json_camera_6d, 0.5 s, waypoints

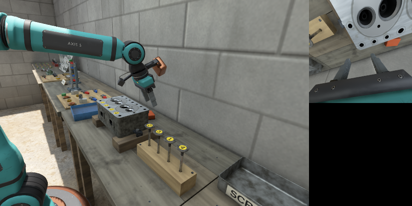R -18 -9 748, 30 81 50, -48 -32 82, 60. Camera 1233, 3 -94 -35
{"arm": {"position": [-0.018, -0.009, 0.748], "rotation": [-0.824, 0.484, -0.295, -0.480, -0.319, 0.817], "gripper": 0.060}}

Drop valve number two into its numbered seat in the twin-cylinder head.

{"arm": {"position": [-0.017, 0.021, 0.631], "rotation": [-0.930, 0.269, 0.251, 0.152, -0.339, 0.928], "gripper": 0.060}}
